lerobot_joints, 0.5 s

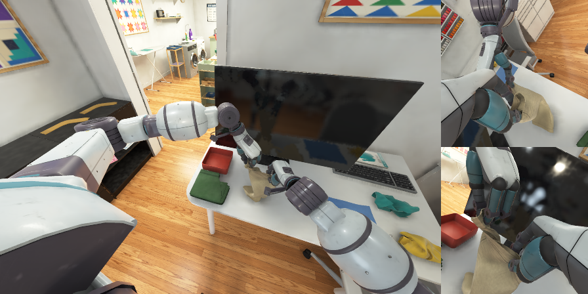R joints 37 38 -55 128 9 -70 56, 560 -4 517, 26 19 -95, 92 24 30, 0, tips 23 54 150, 33 72 154, 6 67 152. L joints 68 53 -69 113 89 -63 -52, 573 120 561, 25 3 -97, 18 98 8, 0, tips 26 -57 150, 32 -76 156, 6 -61 150. Torso joints 570. Base. Head 25 43. Camera 100 36 1080, 66 31 -68, 43 -90 0
{"right_j1.pos": 36.8, "right_j2.pos": 37.7, "right_j3.pos": -54.6, "right_j4.pos": 128.0, "right_j5.pos": 8.9, "right_j6.pos": -69.8, "right_j7.pos": 56.4, "right_grip.pos": 0, "right_thumb_x.pos": 23.5, "right_thumb_y.pos": 53.8, "right_thumb_z.pos": 150.1, "right_index_x.pos": 33.0, "right_index_y.pos": 71.5, "right_index_z.pos": 154.5, "right_middle_x.pos": 6.0, "right_middle_y.pos": 66.5, "right_middle_z.pos": 151.9, "left_j1.pos": 67.7, "left_j2.pos": 52.5, "left_j3.pos": -68.5, "left_j4.pos": 113.0, "left_j5.pos": 88.8, "left_j6.pos": -63.0, "left_j7.pos": -52.3, "left_grip.pos": 0, "left_thumb_x.pos": 26.2, "left_thumb_y.pos": -56.8, "left_thumb_z.pos": 150.3, "left_index_x.pos": 31.7, "left_index_y.pos": -76.1, "left_index_z.pos": 155.7, "left_middle_x.pos": 5.9, "left_middle_y.pos": -61.4, "left_middle_z.pos": 150.4, "t1.pos": 569.5, "forward.pos": 0.0, "left.pos": 0.0, "turn_left.pos": 0.0, "pan.pos": 25.3, "tilt.pos": 42.8}

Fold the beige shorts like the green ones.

{"right_j1.pos": 44.5, "right_j2.pos": 38.0, "right_j3.pos": -51.1, "right_j4.pos": 127.3, "right_j5.pos": 20.6, "right_j6.pos": -79.8, "right_j7.pos": 53.1, "right_grip.pos": 0, "right_thumb_x.pos": 25.5, "right_thumb_y.pos": 77.5, "right_thumb_z.pos": 138.9, "right_index_x.pos": 29.1, "right_index_y.pos": 49.5, "right_index_z.pos": 144.6, "right_middle_x.pos": 6.6, "right_middle_y.pos": 61.1, "right_middle_z.pos": 149.0, "left_j1.pos": 74.3, "left_j2.pos": 45.9, "left_j3.pos": -70.2, "left_j4.pos": 108.4, "left_j5.pos": 93.4, "left_j6.pos": -75.3, "left_j7.pos": -69.0, "left_grip.pos": 0, "left_thumb_x.pos": 25.4, "left_thumb_y.pos": -81.1, "left_thumb_z.pos": 137.7, "left_index_x.pos": 29.1, "left_index_y.pos": -48.1, "left_index_z.pos": 144.2, "left_middle_x.pos": 6.2, "left_middle_y.pos": -59.1, "left_middle_z.pos": 149.2, "t1.pos": 569.8, "forward.pos": -0.1, "left.pos": 0.1, "turn_left.pos": 0.0, "pan.pos": 25.3, "tilt.pos": 42.8}
